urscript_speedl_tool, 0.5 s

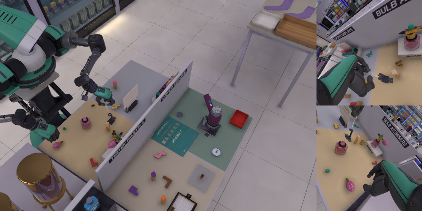R -520 1266 791, -1 100 1, 100 1 -5, 11, tips 15 28 125, 15 66 125, 6 43 74, -10 41 66, -21 39 59. L -256 1238 996, 0 100 0, -100 0 -7, 4, tips 18 -33 106, 19 -60 108, 7 -45 63, -10 -43 55, -22 -41 51. Base. Camera 1397, 3 78 63, 100 -3 0

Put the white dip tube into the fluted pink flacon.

speedl(in_tool([0.000, 0.000, 0.000, 0.00, 0.00, 0.00]), a=5) # right
rq_move(227) # right
set_thumb([0.000, 0.000, 0.000]) # right
set_index([0.000, 0.000, 0.000]) # right
set_middle([0.000, 0.000, 0.000]) # right
set_ring([0.000, 0.000, 0.000]) # right
set_little([0.000, 0.000, 0.000]) # right
speedl(in_tool([0.013, 0.069, -0.005, 0.00, 0.00, 0.69]), a=5) # left
rq_move(255) # left
set_thumb([0.000, 0.000, 0.000]) # left
set_index([0.000, 0.000, 0.000]) # left
set_middle([0.000, 0.000, 0.000]) # left
set_ring([0.000, 0.000, 0.000]) # left
set_little([0.000, 0.000, 0.000]) # left
set_base([0.000, 0.000, 0.000])
